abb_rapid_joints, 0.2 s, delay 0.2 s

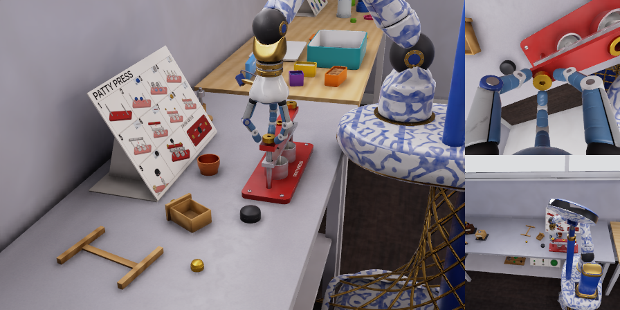R joints -9 30 51 106 -28 57 -142, 352 327 155, 1 0 -100, -83 -55 -1, 37, tips 0 -26 147, 23 14 147, -23 13 146. Torso joints 576. Base. Camera 59 1421 669, 30 -84 -45, -95 -32 -3
MoveAbsJ [-9.0,30.1,50.5,106.0,-27.7,56.6,-142.1], vmax, fine, tool0;
g_MoveTo 36.9;
Set_thumb [0.0,-26.4,147.0];
Set_index [23.0,13.6,146.9];
Set_middle [-22.8,12.9,146.5];
Set_torso [576.0];
Set_base [0.0,0.0,0.0];

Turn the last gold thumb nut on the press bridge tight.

MoveAbsJ [-10.8,29.1,48.0,105.9,-26.1,56.2,-132.9], vmax, fine, tool0;
g_MoveTo 11.5;
Set_thumb [0.0,-18.9,147.0];
Set_index [15.9,9.3,147.0];
Set_middle [-16.6,9.8,146.5];
Set_base [0.0,-0.1,0.0];
